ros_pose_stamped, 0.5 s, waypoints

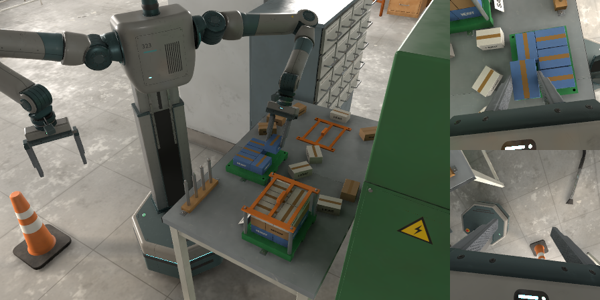R 382 -465 283, 0 0 -100, 0 -100 0, 128. L 414 353 110, 22 -36 -91, -85 -52 0, 55. Base. Camera 1507 -358 1070, -73 32 -61, 43 90 -4
right_pose: {position: {x: 0.3819, y: -0.4648, z: 0.2828}, orientation: {x: -1.000, y: 0.000, z: 0.001, w: 0.001}}
right_gripper: {position: 0.1280}
left_pose: {position: {x: 0.4135, y: 0.3529, z: 0.1097}, orientation: {x: 0.852, y: -0.477, z: 0.190, w: 0.105}}
left_gripper: {position: 0.0555}
base: {forward: 0.0000, left: 0.0000, turn_left: 0.000}

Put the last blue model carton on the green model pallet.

right_pose: {position: {x: 0.3819, y: -0.4647, z: 0.2829}, orientation: {x: -1.000, y: 0.000, z: 0.001, w: 0.001}}
left_pose: {position: {x: 0.4157, y: 0.3511, z: 0.1030}, orientation: {x: 0.850, y: -0.480, z: 0.190, w: 0.107}}
left_gripper: {position: 0.0424}
base: {forward: 0.0000, left: 0.0001, turn_left: 0.000}
